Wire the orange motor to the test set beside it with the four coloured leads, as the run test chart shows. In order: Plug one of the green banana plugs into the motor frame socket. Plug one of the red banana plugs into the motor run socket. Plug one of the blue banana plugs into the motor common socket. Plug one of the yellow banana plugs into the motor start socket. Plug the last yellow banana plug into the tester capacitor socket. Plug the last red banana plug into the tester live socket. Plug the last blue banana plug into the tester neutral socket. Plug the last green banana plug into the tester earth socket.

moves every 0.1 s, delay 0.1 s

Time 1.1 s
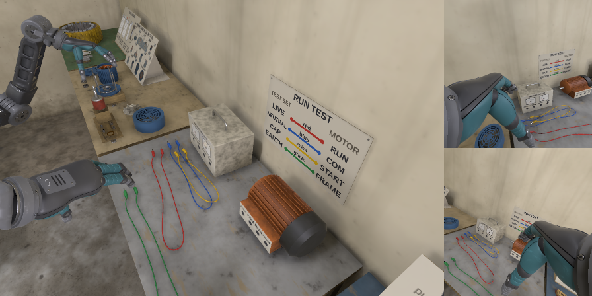C540 R440598335500593538573474563096t515488623i521606624m504606625r487607622e403631248 L388606485540586468415521452096t515512623i521394624m504394625r487393622e295644481

hold
R500498500 L500498500
R500493500e500493500 L500493500e500493500
R500486500e500486500 L500486500e500486500
R500480500e500480500 L500480500e500480500
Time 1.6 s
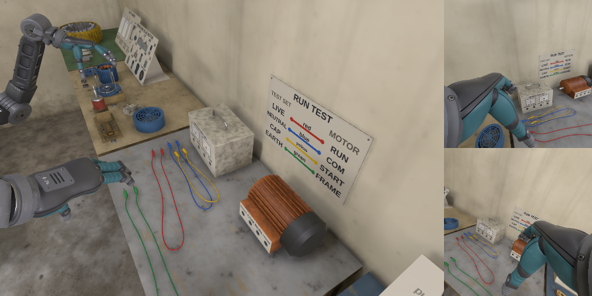C540 R440596335500593538573474563096t515488623i521606624m504606625r487607622e404630248 L388604485540586468415521452096t515512623i521394624m504394625r487393622e295643481

R500475500e502477501 L500475500e502477501
R500476500e502478502 L500476500e502477501
R501478500e501479501 L500478500e501479500
R500480500e500480500 L500480500e500480500
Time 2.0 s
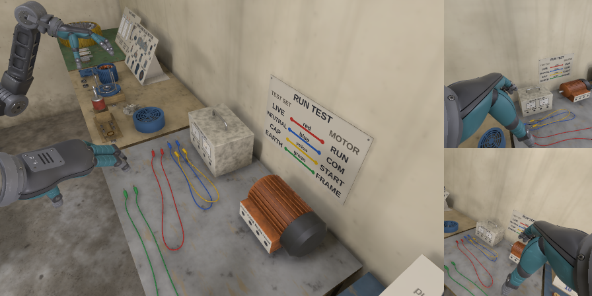C540 R440587335500593538573474563096t515488623i521606624m504606625r487607622e404621249 L388595485540586468415521452096t515512623i521394624m504394625r487393622e296634482

R500480500e500480500 L500481500e500480500
R500480500e500480500 L500480500e500480500
R500480500e499480500 L500480500e499480500
R500479500e500479500 L500478500e500478500
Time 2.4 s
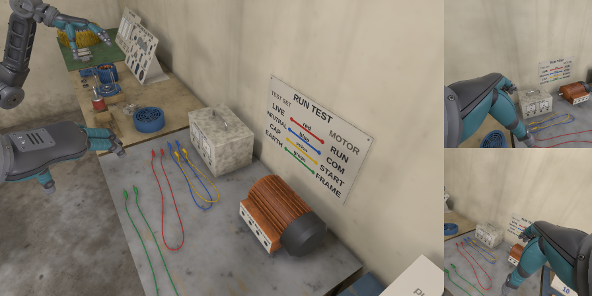C540 R440578335500593538573474563096t515488623i521606624m504606625r487607622e404613249 L388586485540586468415521452096t515512623i521394624m504394625r487393622e296625482

R500479500e500478500 L500479500e500479500
R500479500e500479500 L500479500e500479500
R500479500e500479500 L500480500e500480500
R500480500e500480500 L500480500e500480500
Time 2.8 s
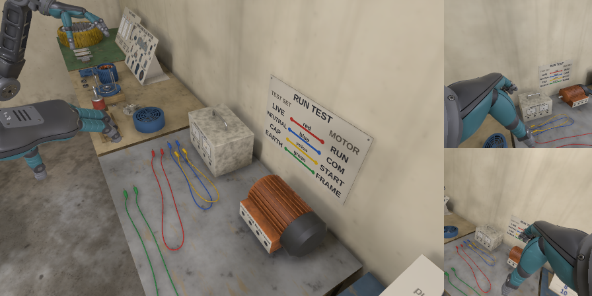C540 R440570335500593538573474563096t515488623i521606624m504606625r487607622e404604249 L388578485540586468415521452096t515512623i521394624m504394625r487393622e296617482

R500481500e499480499 L500481500e500481500
R500482500e499481499 L500482500e499481499
R500486500e497483497 L500486500e497483499
R500492500e497490498 L500492500e497490499
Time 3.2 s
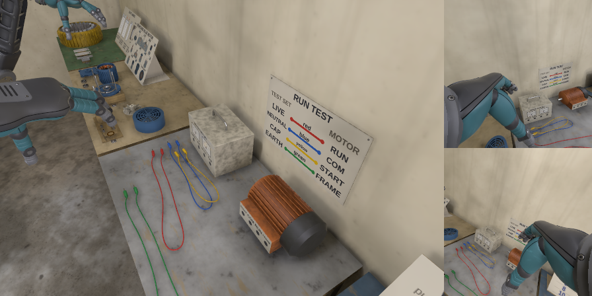C540 R440561335500593538573474563096t515488623i521606624m504606625r487607622e404594248 L388569485540586468415521452096t515512623i521394624m504394625r487393622e295607481

hold
hold
hold
hold
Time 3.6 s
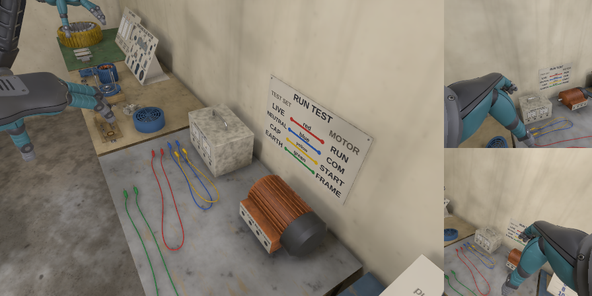C540 R440561335500593538573474563096t515488623i521606624m504606625r487607622e403593248 L388569485540586468415521452096t515512623i521394624m504394625r487393622e295606481

hold
B501500503
B505500511
B511500523
B517500536
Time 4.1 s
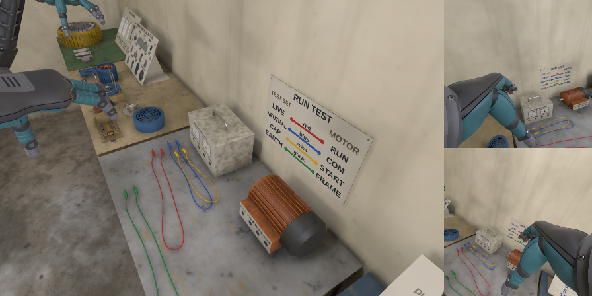C540 R441561338499593538572474564096t515488623i521606624m504606625r487607622e405593249 L386569487541586468416521450096t515512623i521394624m504394625r487393622e294606481

B523500547
B528499557
B532497566
B535495573
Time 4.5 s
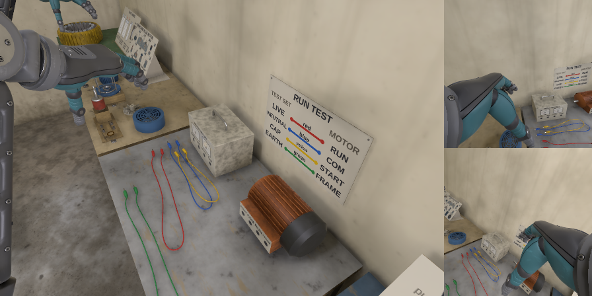C540 R451561367493593537560474575096t515488623i521606624m504606625r487607622e431593275 L372569505545586476426521437096t515512623i521394624m504394625r487393622e281606484

B537493578
B539491581
B540489583
B539486583
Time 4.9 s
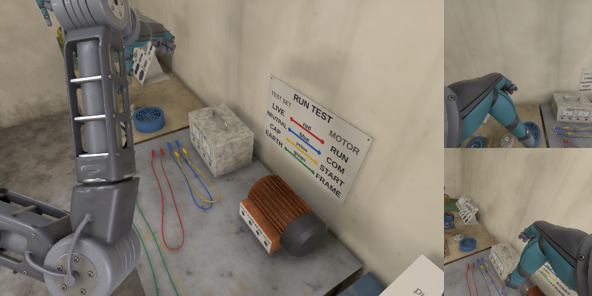C540 R458561401486593535544474586096t515488623i521606624m504606625r487607622e453593302 L353569521549586485440521423096t515512623i521394624m504394625r487393622e270606483

B537484581
B534483577
B530483572
B526483564
